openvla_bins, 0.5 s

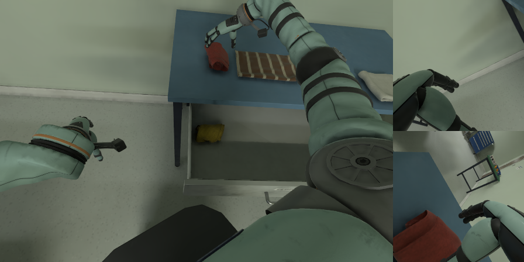R 91 -322 676, -11 30 95, -99 1 -12, 81, tips 12 -10 103, 18 89 104, 3 90 105. L -263 25 460, -14 43 89, 48 82 -32, 81, tips 13 11 103, 18 -88 105, 3 -89 106. Base. Head -30 50. Camera 1296, 9 -50 -86

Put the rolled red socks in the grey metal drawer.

128 130 133 128 127 126 255 128 128 128 128 128 128 128 128 128 128 128 128 128 128 128 254 128 128 128 128 128 128 128 128 128 128 128 128 128 128
